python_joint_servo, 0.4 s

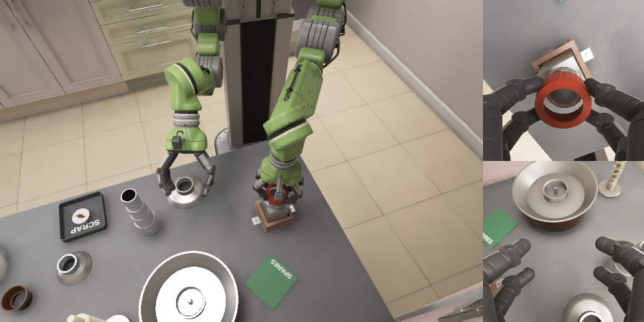R joints 14 -22 78 76 35 -108 125, 586 -324 201, 66 -17 -73, -25 -97 0, 68, tips 18 -42 147, 18 42 147, -18 42 147, -18 -42 147. L joints -30 53 44 1 42 -121 140, 608 -103 137, 0 0 -100, -37 -93 0, 40, tips 18 28 146, 18 -28 145, -18 -28 145, -18 28 145. Torso joints 621. Base. Camera 964 -254 828, -56 9 -82, 19 98 -2
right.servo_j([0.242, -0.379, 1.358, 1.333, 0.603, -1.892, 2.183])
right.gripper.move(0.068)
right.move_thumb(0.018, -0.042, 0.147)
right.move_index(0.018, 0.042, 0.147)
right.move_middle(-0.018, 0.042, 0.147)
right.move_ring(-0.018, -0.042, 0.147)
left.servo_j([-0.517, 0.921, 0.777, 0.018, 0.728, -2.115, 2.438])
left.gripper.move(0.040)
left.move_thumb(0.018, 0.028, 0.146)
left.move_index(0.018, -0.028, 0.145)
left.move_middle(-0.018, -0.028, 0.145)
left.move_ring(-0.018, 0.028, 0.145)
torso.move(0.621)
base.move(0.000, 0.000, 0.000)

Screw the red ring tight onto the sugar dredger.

right.servo_j([0.242, -0.385, 1.385, 1.314, 0.605, -1.895, 2.185])
right.move_thumb(0.018, -0.043, 0.147)
right.move_middle(-0.018, 0.042, 0.146)
right.move_ring(-0.018, -0.041, 0.147)
left.servo_j([-0.518, 0.901, 0.765, 0.072, 0.749, -2.151, 2.597])
left.gripper.move(0.025)
left.move_thumb(0.017, -0.003, 0.133)
left.move_index(0.023, 0.016, 0.122)
left.move_middle(-0.013, 0.016, 0.122)
left.move_ring(-0.012, -0.014, 0.125)
torso.move(0.617)
